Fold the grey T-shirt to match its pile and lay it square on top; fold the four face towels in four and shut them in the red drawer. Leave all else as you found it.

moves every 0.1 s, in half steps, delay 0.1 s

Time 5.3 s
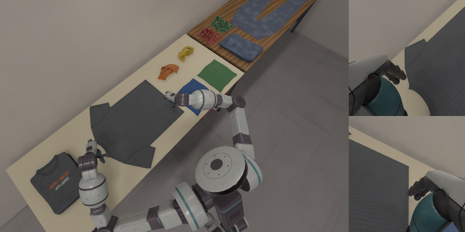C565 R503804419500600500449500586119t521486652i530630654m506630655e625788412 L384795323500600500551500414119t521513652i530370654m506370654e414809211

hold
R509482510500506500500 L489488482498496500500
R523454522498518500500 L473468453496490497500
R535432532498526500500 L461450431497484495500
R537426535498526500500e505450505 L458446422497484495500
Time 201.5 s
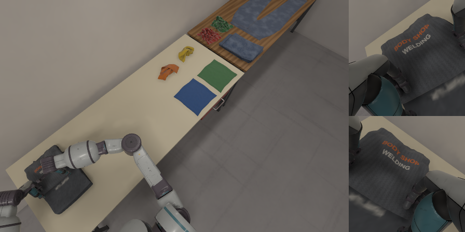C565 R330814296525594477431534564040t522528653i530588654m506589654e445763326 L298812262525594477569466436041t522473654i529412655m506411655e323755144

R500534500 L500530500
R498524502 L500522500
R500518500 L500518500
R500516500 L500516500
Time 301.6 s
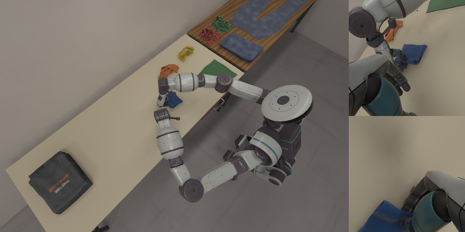C565 R495835439534588534438548438006t521547652i530573654m506573654e601770447 L495797382501598483504483402049t521476653i530408654m506407654e531760263

Rt500489502i500507501m500507501
R502498500t500489501i500507500
Rt500492501
Rt500497500
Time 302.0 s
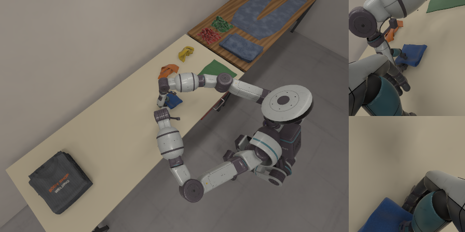C565 R495835439533588534438547438023t521537653i530580654m506580655e601770448 L495797382501598483504483402049t521476653i530408654m506407654e531760263

hold
Rt500499500i500501500m500501500
Rm500502500
R502500502t500498500i500501500
R502498502t500497500i500503500m500503500
R502498502t500498500i500502500m500501500
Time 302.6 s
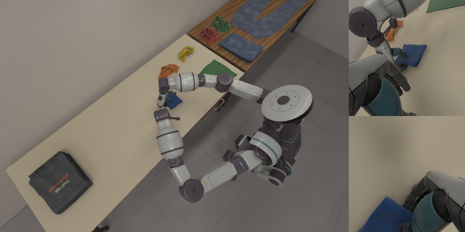C565 R495835439533588534438547438028t521534653i530582654m506582655e602770448 L495797382501598483504483402049t521476653i530408654m506407654e531760263

Rt501496500i500504500m500504500
R502498502t501498500i500501500m500502500
Rt500496500i500504500m500504500
R502498502t500499500i500501500m500501500
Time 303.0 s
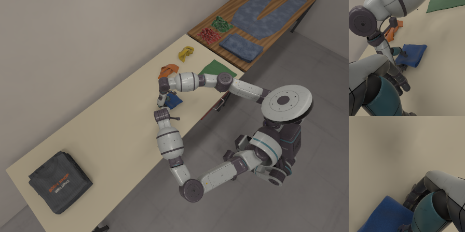C565 R495835440533588534438547438034t522530653i530585654m506586655e602770449 L495797382501598483504483402049t521476653i530408654m506407654e531760263

Rt500496500i500504500m500504500
R500496500498500502500
R493486491490500509500t500497500
R486474486485500516500
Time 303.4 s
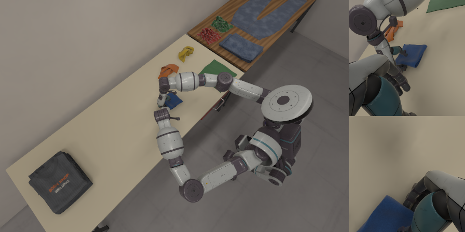C565 R495834439532589533437546437042t521527653i530589654m506590655e602770449 L495797382501598483504483402049t521476653i530408654m506407654e531760263

R489464490483502517500e523492542
R496458497483502517500e530490552
R504454503483504515500e532490554
R505454505486504514500
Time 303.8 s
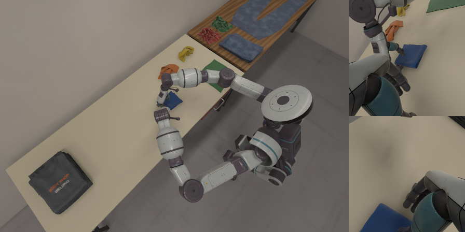C565 R493827437521595522432531433043t521526653i530590654m506590655e607769457 L495797382501598483504483402049t521476653i530408654m506407654e531760263

R507456509488504512500
R509458510488504512500
R512458512488504510500
R512462514490504509500
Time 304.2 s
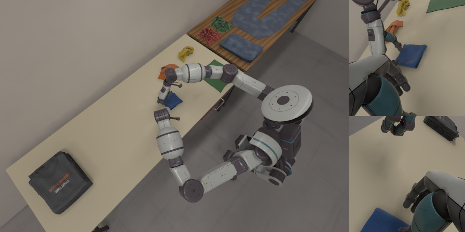C565 R494818438513598513428519433043t521526653i530590654m506590655e613768467 L495797382501599483504483402049t521476653i530408654m506407654e531760263

R509476510493502505500
hold
hold
hold
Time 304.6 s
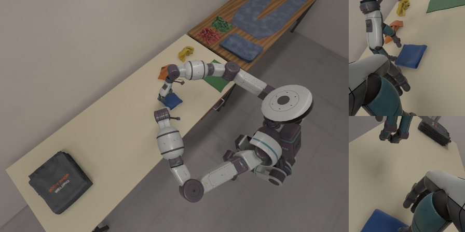C565 R495814440510599509426514434043t521526653i530590654m506590655e617767472 L495797382501598483504483402049t521476653i530408654m506407654e531760263

hold
hold
L500498500
hold
